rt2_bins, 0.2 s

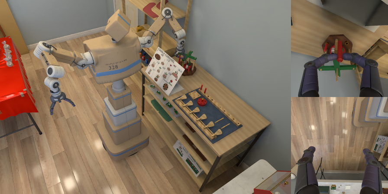R 287 -521 347, 0 0 -100, 0 100 0, 126, tips 0 -74 146, 0 74 147. L 74 635 225, -12 23 -97, -90 -43 1, 9, tips 0 14 129, 0 -12 130. Base. Camera 1347 -523 1417, -59 36 -72, 51 86 2

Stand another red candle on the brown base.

0 128 128 128 128 128 128 0 128 128 128 128 128 128 110 141 122 128 129 80 255 128 128 128 128 128 128 128 128 128
